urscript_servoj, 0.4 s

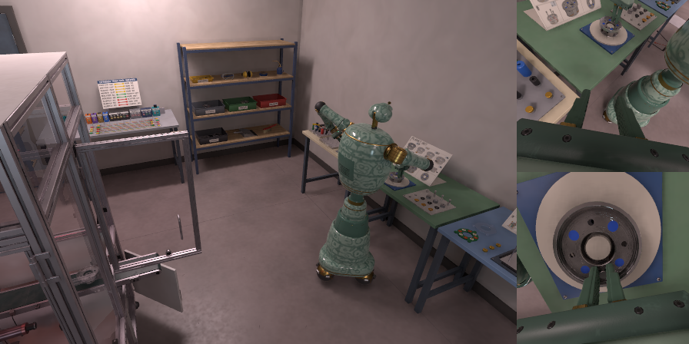R joints 71 9 -92 82 -142 99 -44, 431 7 919, 0 0 -100, 100 -2 0, 12. L joints 47 128 -93 115 -28 65 -144, 183 463 1078, 39 -66 -65, -86 -51 0, 40. Torso joints 420. Base. Camera -1528 -1557 2198, 35 80 -49, 92 -40 0
servoj([1.2373, 0.1519, -1.6006, 1.4300, -2.4830, 1.7222, -0.7651]) # right
rq_move(227) # right
servoj([0.8191, 2.2331, -1.6224, 2.0015, -0.4941, 1.1282, -2.5099]) # left
rq_move(162) # left
set_torso([0.420])
set_base([0.000, 0.000, 0.0000])

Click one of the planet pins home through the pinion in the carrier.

servoj([1.2337, 0.1425, -1.6029, 1.4172, -2.4808, 1.7184, -0.7652]) # right
rq_move(255) # right
servoj([0.8188, 2.2322, -1.6209, 1.9993, -0.4944, 1.1304, -2.5095]) # left
set_base([0.000, 0.000, -0.0001])
